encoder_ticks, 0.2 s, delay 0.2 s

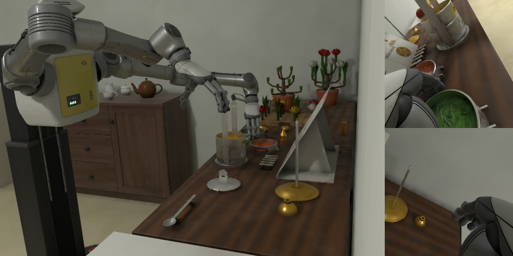R joints 101 56 -92 116 65 -78 100, 676 -125 302, 0 0 -100, 97 -24 0, 104, tips 7 -22 127, 25 124 128, 7 124 128, -11 124 124. L joints 45 63 -40 54 112 -77 -82, 644 541 32, 0 0 -100, -32 95 0, 104, tips 7 24 126, 25 -127 126, 7 -127 127, -11 -128 122. Torso joints 681. Base. Camera 1075 -1164 531, -38 89 -25, 92 37 -7
3193,2682,1006,3366,2790,1161,3191,104,7,-22,127,25,124,128,7,124,128,-11,124,124,2563,2762,1589,2667,3321,1172,1114,104,7,24,126,25,-127,126,7,-127,127,-11,-128,122,681,0,0,2048

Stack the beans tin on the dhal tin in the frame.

3193,2682,1006,3366,2790,1161,3191,104,7,-21,126,25,124,128,7,124,128,-11,124,124,2561,2764,1589,2674,3321,1174,1119,104,7,24,126,25,-126,126,7,-127,127,-11,-128,122,681,0,0,2048
